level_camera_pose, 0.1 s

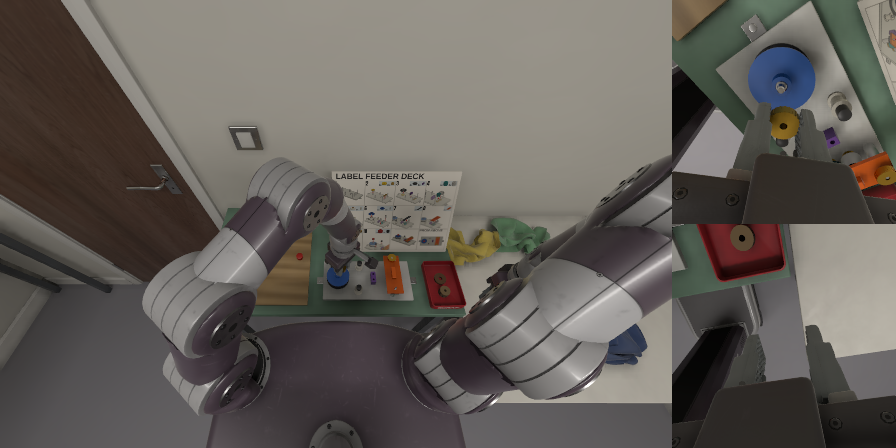R 403 641 211, 0 100 1, 100 0 1, 39. L 17 719 337, -1 100 1, 69 0 73, 24. Base. Head 0 55. Camera 1685, 0 82 57, 100 0 0
R601660303500600501600500501039 L504680334499600501569500573024 B500500500 E500500

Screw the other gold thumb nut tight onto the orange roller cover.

L518680330501600501540499592000
